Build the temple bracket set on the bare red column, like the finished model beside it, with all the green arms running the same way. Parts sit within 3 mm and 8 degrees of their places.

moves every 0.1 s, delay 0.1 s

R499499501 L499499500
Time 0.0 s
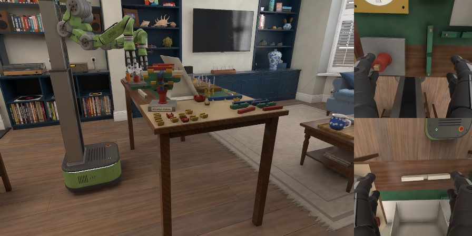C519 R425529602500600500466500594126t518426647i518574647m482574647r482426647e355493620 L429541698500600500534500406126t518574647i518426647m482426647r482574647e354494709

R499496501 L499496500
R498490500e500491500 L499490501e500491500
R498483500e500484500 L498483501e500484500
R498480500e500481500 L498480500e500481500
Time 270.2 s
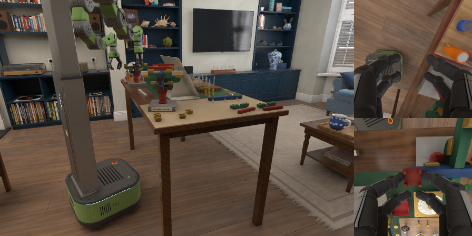C519 R421536700500600500466500594026t518479646i518520646m482512643r482488643e415477623 L361545730500600500577500564044t518530646i518470647m482470646r482530646e351492654

hold
R500499499
R500499500
hold
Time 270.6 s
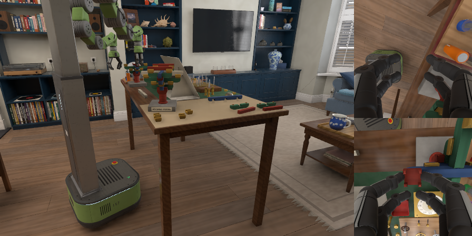C519 R421536700500600500466500594026t518479646i518520646m482512643r482488643e415476623 L361545730500600500577500564044t518530646i518470647m482470646r482530646e351492654

Rt500506498i500492497
Rt500502499i500497499
Rt500499500i500501500m500501500r500499500
Rt500499500i500501500m500502500r500498500
Rt500498500i500502500m500503500r500497500
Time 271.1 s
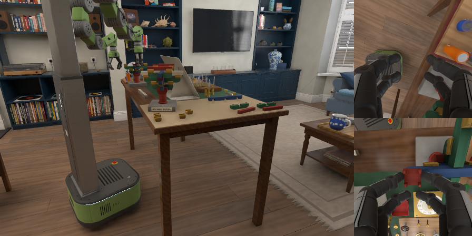C519 R421536700500600500466500594028t518478646i518521646m482512643r482488643e415476623 L361545730500600500577500564044t518530646i518470647m482470646r482530646e351492654

Rt500498500i500503500m500503500r500497500
Rt500494500i500506500m500508501r500492501
Rt500494500i500507500m500512502r500488502
Rt500496500m500512503r500488503
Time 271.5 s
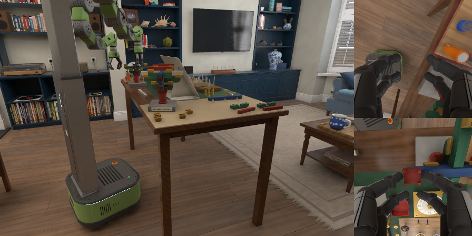C519 R421536700500600500466500594036t518473647i518525647m482518644r482483644e415476623 L361545730500600500577500564044t518530646i518470647m482470646r482530646e351492654

Rm500509502r500491502
hold
Rm500503501r500497501
hold
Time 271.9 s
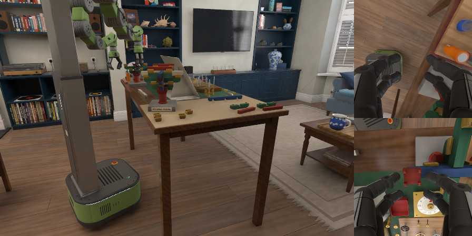C519 R421536700500600500466500594043t518471647i518530647m482529646r482471646e415476623 L361545730500600500577500564044t518530646i518470647m482470646r482530646e351492654

hold
R501489498 L508490497t500496500i500505500m500505500r500496500
R506478497500501500500 L518480494500501500500
R518468495500504500500 L529470492500503500500t500496500i500505500r500496500
R530462492500506500500 L538464490500504500500t500496500i500505500m500504500r500496500
